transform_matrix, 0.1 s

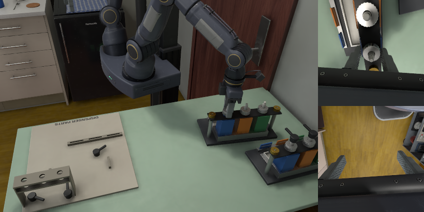R 250 -279 305, 0 0 -100, 0 100 0, 110. L -85 626 139, 0 0 -100, 50 87 0, 41. Base. Camera 510 1196 775, -37 -69 -62, -88 47 1
right matrix: -1.000 0.000 0.000 0.250 0.000 1.000 0.000 -0.279 0.000 0.000 -1.000 0.305; gripper: 0.110
left matrix: -0.867 0.499 -0.005 -0.085 0.499 0.867 0.002 0.626 0.005 -0.001 -1.000 0.139; gripper: 0.041
base: 0.000 0.000 0.000

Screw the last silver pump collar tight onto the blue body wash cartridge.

right matrix: -1.000 0.000 0.000 0.250 0.000 1.000 0.001 -0.279 0.000 0.001 -1.000 0.305
left matrix: -0.999 0.050 -0.005 -0.084 0.050 0.999 -0.001 0.627 0.005 -0.001 -1.000 0.140
